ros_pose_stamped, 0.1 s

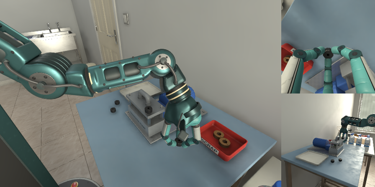R 577 207 72, 1 0 -100, -92 39 -1, 20, tips 0 -18 152, 15 9 152, -17 10 152. Base. Camera 590 -107 435, -32 79 -52, 94 34 -6
pose: {position: {x: 0.5773, y: 0.2069, z: 0.0721}, orientation: {x: -0.554, y: 0.833, z: -0.002, w: 0.004}}
gripper: {position: 0.0198}
thumb: {thumb_x: 0.0000, thumb_y: -0.0176, thumb_z: 0.1522}
index: {index_x: 0.0154, index_y: 0.0089, index_z: 0.1521}
middle: {middle_x: -0.0167, middle_y: 0.0096, middle_z: 0.1519}
base: {forward: 0.0000, left: 0.0000, turn_left: 0.000}

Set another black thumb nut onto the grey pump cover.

pose: {position: {x: 0.5631, y: 0.2242, z: 0.0950}, orientation: {x: -0.614, y: 0.789, z: 0.001, w: -0.001}}
gripper: {position: 0.0052}
thumb: {thumb_x: 0.0000, thumb_y: -0.0068, thumb_z: 0.1470}
index: {index_x: 0.0026, index_y: 0.0010, index_z: 0.1453}
middle: {middle_x: -0.0038, middle_y: 0.0023, middle_z: 0.1449}
base: {forward: 0.0002, left: 0.0000, turn_left: 0.000}
